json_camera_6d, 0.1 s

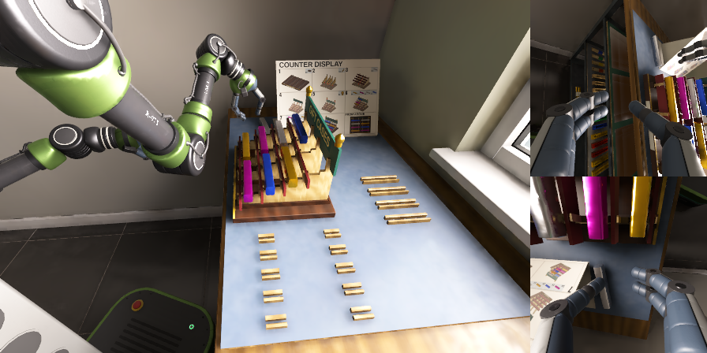R -55 -228 872, 15 71 69, -97 25 -4, 36, tips 0 -27 145, 12 26 147, -12 26 147. L -320 -89 777, 58 15 80, 76 -45 -47, 28, tips 0 23 146, 12 -22 147, -12 -22 146. Base. Camera 523, 1 -77 -64
{"right": {"position": [-0.055, -0.228, 0.872], "rotation": [0.196, 0.664, -0.722, -0.969, 0.246, -0.037], "gripper": 0.036, "thumb": [0.000, -0.027, 0.145], "index": [0.012, 0.026, 0.147], "middle": [-0.012, 0.026, 0.147]}, "left": {"position": [-0.320, -0.089, 0.777], "rotation": [-0.292, -0.879, 0.377, 0.759, -0.453, -0.467], "gripper": 0.028, "thumb": [0.000, 0.023, 0.146], "index": [0.012, -0.022, 0.147], "middle": [-0.012, -0.022, 0.146]}, "base": [0.000, 0.000, 0.000]}

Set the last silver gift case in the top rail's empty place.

{"right": {"position": [-0.059, -0.251, 0.935], "rotation": [0.218, 0.647, -0.730, -0.963, 0.266, -0.052], "gripper": 0.036, "thumb": [0.000, -0.027, 0.145], "index": [0.012, 0.026, 0.146], "middle": [-0.012, 0.026, 0.147]}, "left": {"position": [-0.320, -0.089, 0.777], "rotation": [-0.292, -0.879, 0.377, 0.759, -0.453, -0.467], "gripper": 0.028, "thumb": [0.000, 0.023, 0.146], "index": [0.012, -0.022, 0.147], "middle": [-0.012, -0.022, 0.146]}, "base": [0.000, 0.000, 0.000]}
